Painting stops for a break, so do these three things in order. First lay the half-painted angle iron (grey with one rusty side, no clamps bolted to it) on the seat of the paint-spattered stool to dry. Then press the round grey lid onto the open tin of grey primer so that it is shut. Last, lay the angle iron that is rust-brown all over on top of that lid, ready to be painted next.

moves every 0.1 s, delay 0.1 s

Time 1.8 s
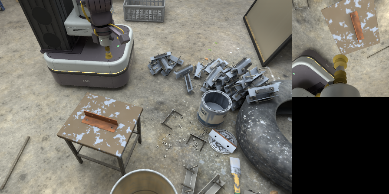C549 R468612393501600496454497411040e460572417

hold
R504504500499499499500
R509509500496497498500
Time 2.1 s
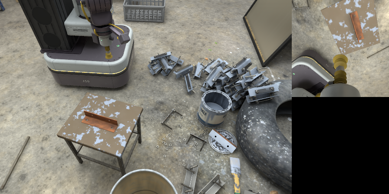C549 R468612393502600495454497411040e460572417

R517518499493494497500
R525526498490491496500
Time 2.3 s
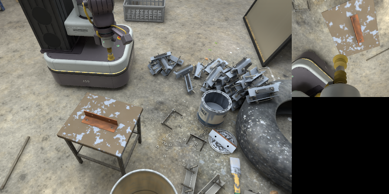C549 R471615393504600491457494410040e462575419

R534535498487489495500
R541541498484487495500
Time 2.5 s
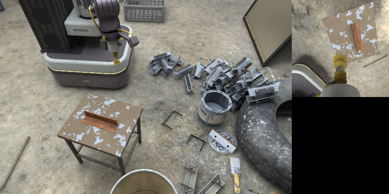C549 R478622392508598483464487408040e465582423

R544545498484486495500
R545546497484485496500
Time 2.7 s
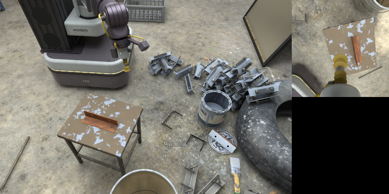C549 R487631392514595473472478406040e471591427

R545546497485486497500
R545547497486486498500
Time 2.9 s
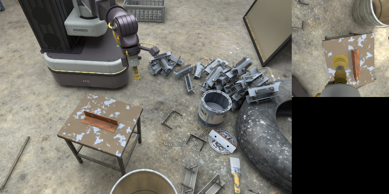C549 R496640391519592465481468407040e476600430

R545547497487486499500
R545546498488486500500
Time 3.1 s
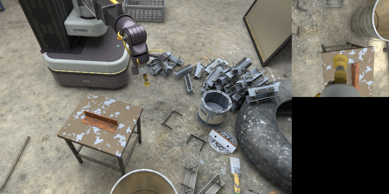C549 R505650391523588459490460409040e482610433

R545545498490487501500
R545546497492487502500
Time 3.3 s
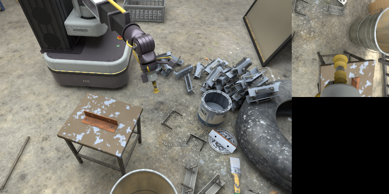C549 R514659390527585455499453412040e489619434

R545546497493487502500
R545547497495487503500
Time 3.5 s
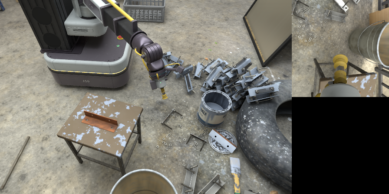C549 R523669390529583453508449414040e496628434

R544546498497488503500
R544546497499488502500
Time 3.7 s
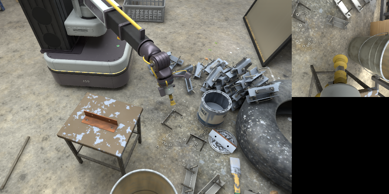C549 R532678389531583454516447417040e503636432

R545546497501489500500
R546546497504490499500
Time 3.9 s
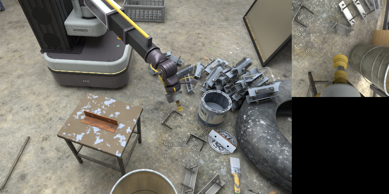C549 R542688389535583456523447418040e510645430

R545546498508492498500
R545547497511492496500
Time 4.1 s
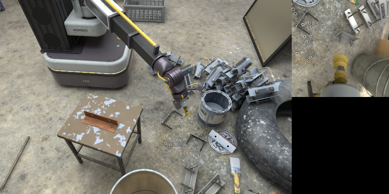C549 R551697389538585462527451417040e517652426

R545546497516493494500
R544546497520493493500
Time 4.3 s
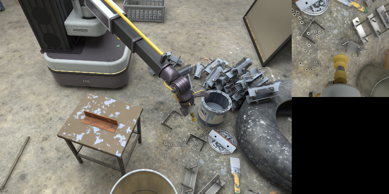C549 R560707388543586473530458414040e524660420

R544546497524493493500
R544545497527492493500
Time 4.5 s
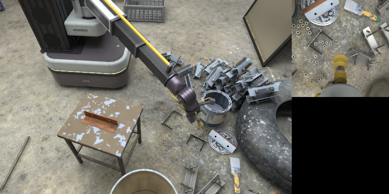C549 R569716388548587489533471410040e531668412

R542543497528490493500
R540541498528488493500
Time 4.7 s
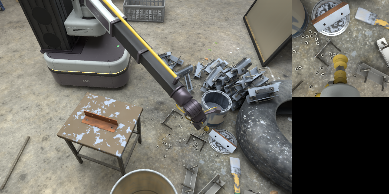C549 R578725387552585509538487408040e538678402

R537543500526488494500
R535549501522488495500
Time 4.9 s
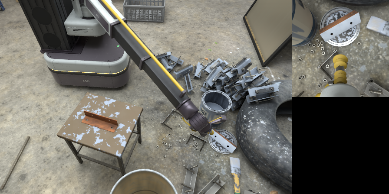C549 R585733387554579529545503411040e545688392

R529550504516491496500
R521547506509494498500
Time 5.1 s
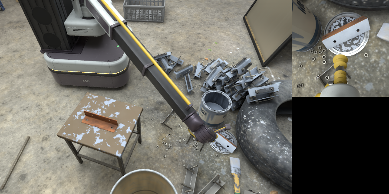C549 R592744388553573543552512415040e551700386

R513538507504497499500
R509528505
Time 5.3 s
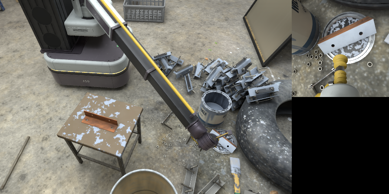C549 R595752389553571547554514417040e555709385

R505517503
R502506501500500500500
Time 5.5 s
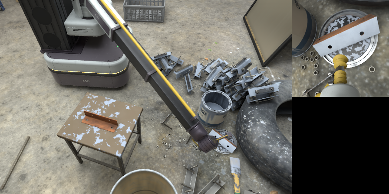C549 R596756390553571547554515417040e556713385

hold
hold
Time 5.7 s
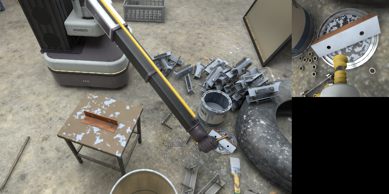C549 R596756390553571547554515417040e556713385

R505504502
R511509504
R517514507
